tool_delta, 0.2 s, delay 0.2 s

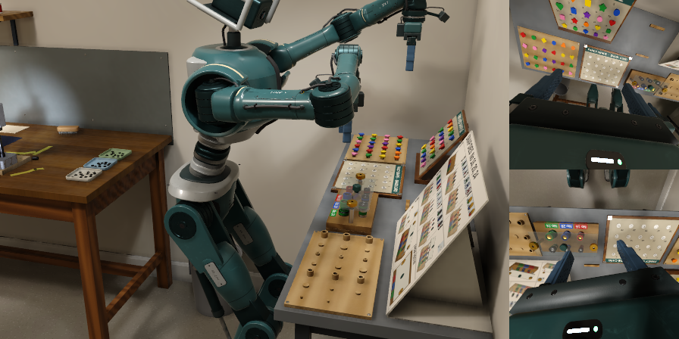R 241 465 1495, 0 100 -1, 2 1 100, 80. L 455 312 1693, 0 100 0, -26 0 -97, 110. Base. Camera 655, 0 36 93, 100 1 0

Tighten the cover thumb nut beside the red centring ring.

done
